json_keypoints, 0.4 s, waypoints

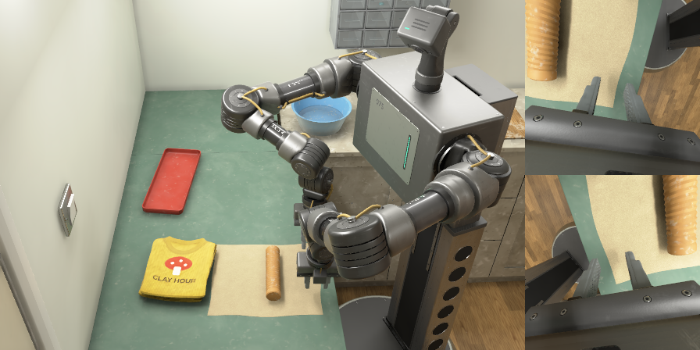R 322 -18 59, 8 19 -98, 93 -37 0, 39. L 374 113 57, -8 -19 -98, -93 38 0, 37. Base. Camera 877 1001 1233, -29 -72 -63, -93 37 0
{"right": {"points": [312.3, -41.4, 175.9, 294.5, -6.9, 58.5, 349.6, -29.2, 58.7]}, "left": {"points": [383.8, 136.3, 174.2, 348.0, 123.8, 56.9, 400.6, 102.3, 56.9]}, "base": [0.0, 0.0, 0.000]}

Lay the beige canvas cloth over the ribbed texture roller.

{"right": {"points": [306.5, -41.1, 174.5, 289.6, -7.9, 57.0, 341.9, -29.0, 57.1]}, "left": {"points": [384.0, 136.1, 174.2, 348.1, 123.5, 56.9, 400.6, 102.0, 56.9]}, "base": [0.1, 0.0, 0.000]}
